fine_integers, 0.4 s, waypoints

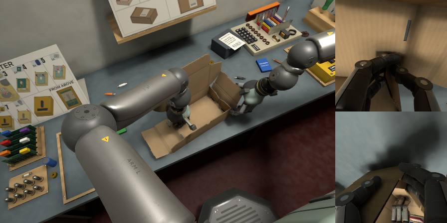R 507 -114 78, 37 28 -89, -91 27 -30, 38, tips 0 -27 143, 23 22 145, 0 28 146, -23 38 146. L 551 130 22, 14 3 -99, -20 98 0, 0, tips 0 5 142, 23 6 140, 0 -10 147, -23 -1 144. Base. Camera 179 243 763, 51 -11 -85, -38 -92 -11
50684,-11391,7795,-16527,20832,-229,3756,0,-2708,14305,2303,2180,14526,0,2818,14601,-2303,3849,14639,55125,12978,2220,-2982,29795,268,0,0,469,14240,2303,638,13983,0,-1030,14675,-2303,-121,14402,0,0,0

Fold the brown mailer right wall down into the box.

50825,-12095,7626,-16838,20789,-321,3738,0,-2924,14439,2303,2462,14623,0,2510,14603,-2303,3669,14625,55029,12818,1676,-2842,29885,249,16,0,-1699,12987,2303,671,13962,0,843,13930,-2303,622,14123,-4,-20,-7
